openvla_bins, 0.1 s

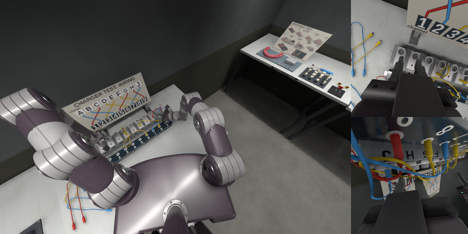R -149 -7 938, -90 0 44, -26 82 -51, 28. L -490 142 764, -34 19 92, 69 -61 39, 32. Base. Camera 908, 0 -53 -85

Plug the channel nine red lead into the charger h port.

130 128 127 128 128 128 76 128 128 128 128 128 128 87 128 128 128
